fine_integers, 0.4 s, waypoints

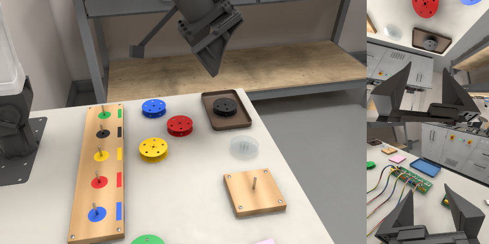R 281 -351 118, 81 48 -35, 58 -77 29, 75. L 445 335 129, 54 3 -84, -8 100 -2, 75. Camera 323 -210 413, 10 78 -61, 99 -16 -3
28080,-35075,11777,-22649,-10169,-17095,7500,44487,33511,12889,-1053,25629,39,7500

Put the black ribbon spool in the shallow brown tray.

done
